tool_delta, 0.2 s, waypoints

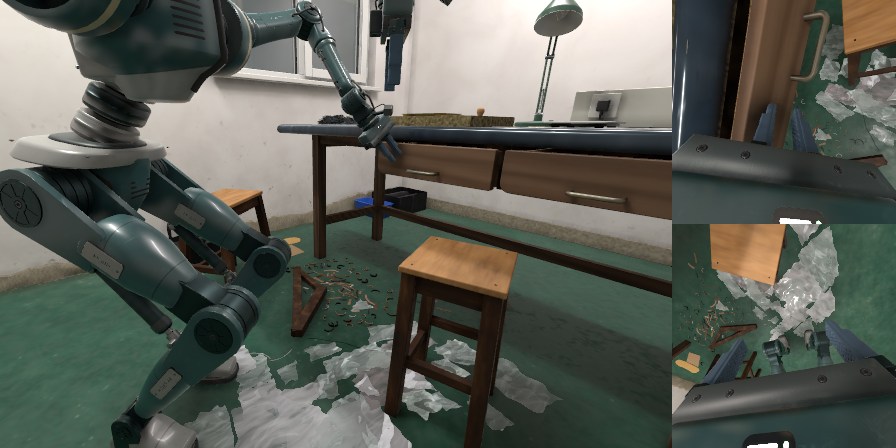R 104 -74 646, 0 100 0, -10 0 -100, 110. L 188 98 1025, 65 75 10, -62 60 -50, 23. Camera 768, 0 31 95, 100 -1 0

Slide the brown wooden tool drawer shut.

R501499501500500500500 L496492508501499500501
